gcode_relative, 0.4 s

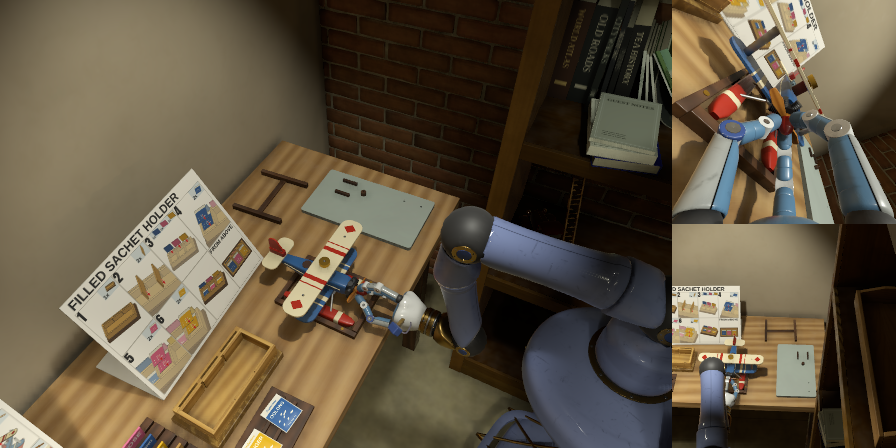R 578 155 70, 98 22 -1, 19 -84 50, 11, tips 0 -12 146, 14 8 146, -11 7 146. Base. Camera 121 685 1075, 48 -48 -74, -74 -67 -5

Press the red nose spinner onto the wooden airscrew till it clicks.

G91 G1 X-3.9 Y-2.0 Z0.0 A0.0 B0.0 C0.0 S0.6
M100 (thumb) 0.5 -0.9 1.1
M100 (base) 0.3 0.1 0.0
